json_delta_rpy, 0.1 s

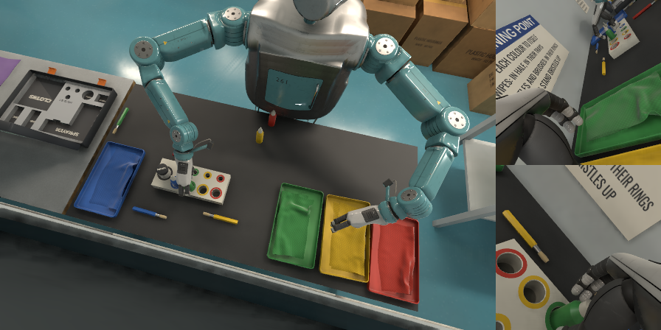R 557 -297 74, 3 -6 -100, 99 10 3, 46, tips 15 16 125, 21 77 126, 4 77 126. L 581 272 142, 14 -13 -98, -46 87 -18, 64, tips 15 -7 124, 21 -86 125, 4 -86 125. Base. Camera 805 -18 1003, -38 -8 -92, -24 97 2

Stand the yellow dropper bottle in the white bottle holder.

{"right": {"position": {"x": -1.2, "y": 3.0, "z": 14.2}}}
